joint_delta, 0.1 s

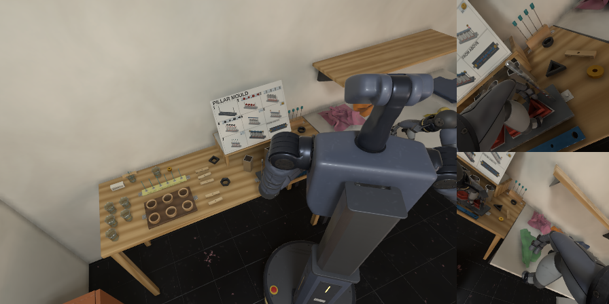R joints 12 42 5 132 58 -96 2, 430 -271 266, 0 0 -100, 87 50 0, 47, tips 15 16 124, 24 78 125, 7 78 125, -9 40 66, -21 39 60. L joints 9 11 -40 104 -23 -92 72, 465 122 32, 2 1 -100, -82 -58 -2, 36, tips 15 -22 124, 25 -74 125, 6 -72 125, -10 -43 56, -22 -41 51. Torso joints 792. Base. Camera -513 234 1097, 66 21 -72, 23 -97 -8

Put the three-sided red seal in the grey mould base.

R503499496496499500499501t500500500i500499500m500499500r500500500l500500499 L506507489486508508516485t501489498i498507499m501505499r500500500l500500500 B500500500
